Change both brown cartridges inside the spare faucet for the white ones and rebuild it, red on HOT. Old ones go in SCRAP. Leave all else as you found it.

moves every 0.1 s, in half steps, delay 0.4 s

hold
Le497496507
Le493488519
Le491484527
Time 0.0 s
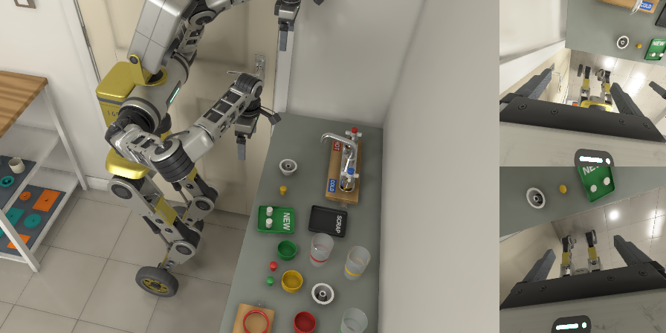C548 R506735480500600500474500403110e461693424 L536697563500600500475500403110e468662549

Le491484527
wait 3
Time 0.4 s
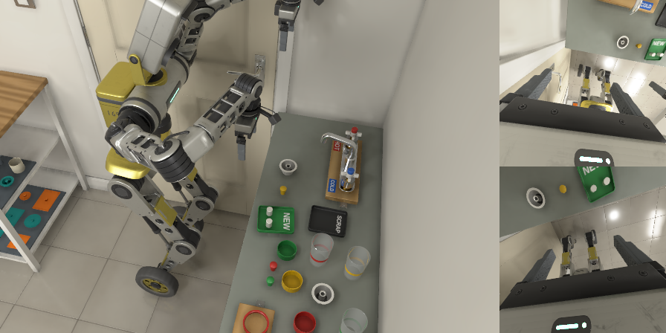C548 R506735480500600500474500403110e461693424 L536697563500600500475500403110e467660552

B500500498
B500500492
B500500485
B500500477
B500500469
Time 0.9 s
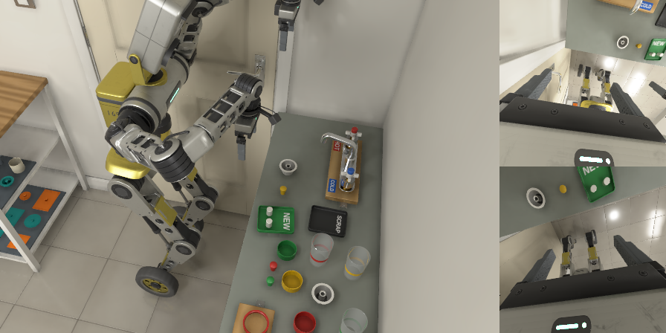C548 R506735480500600500474500403110e461692424 L536697563500600500474500403110e467659554

R499500498 L501500497 B500500462
B500500455
B500500449
B500500443
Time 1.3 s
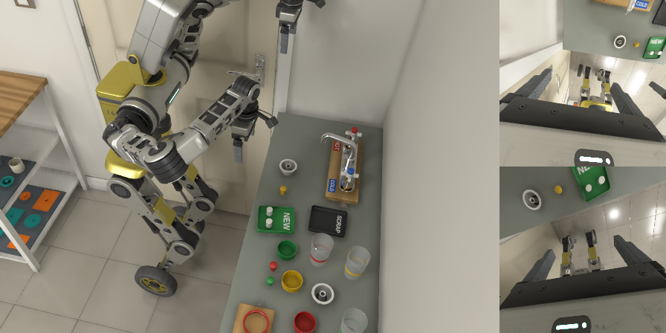C548 R503735475500600500469500405110e454692422 L537697556500600500469500405110e468659550

B500500438
B500500433
B500500429
B500500425
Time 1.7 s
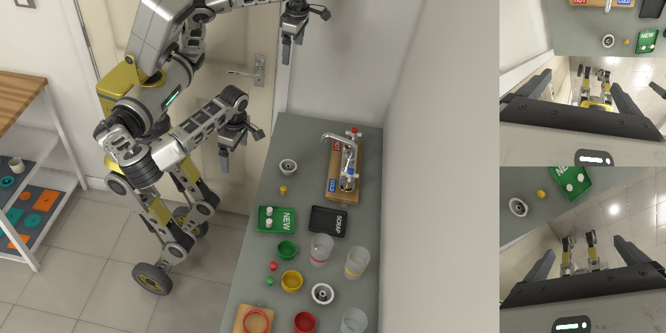C548 R494735464500600500456500410110e436693418 L540697538500600500456500410110e470659543

B500500422
L499500498 B500500420
B500500419
B500500418
